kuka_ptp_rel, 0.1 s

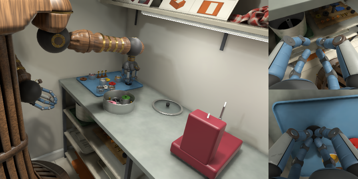R joints 28 83 -101 58 89 -76 -74, 861 -247 852, 0 -1 -100, -26 96 -1, 13, tips 0 -15 180, 18 0 180, 0 17 180, -15 0 180. L joints 81 -58 -16 134 40 -108 18, 350 66 763, 57 -66 -49, -32 -73 60, 29, tips 0 25 178, 24 0 178, 0 -24 178, -24 0 178. Torso joints 323. Base. Camera -539 -890 1495, 84 35 -42, 43 -89 12

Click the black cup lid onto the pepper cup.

R: GRIP(0.0)
R: SET_thumb({thumb_x 0.0, thumb_y 0.2, thumb_z -1.0})
R: SET_index({index_x -3.7, index_y 0.0, index_z -1.2})
R: SET_middle({middle_x 0.0, middle_y -0.4, middle_z -1.1})
R: SET_ring({ring_x 0.7, ring_y 0.0, ring_z -1.2})
L: GRIP(29.4)
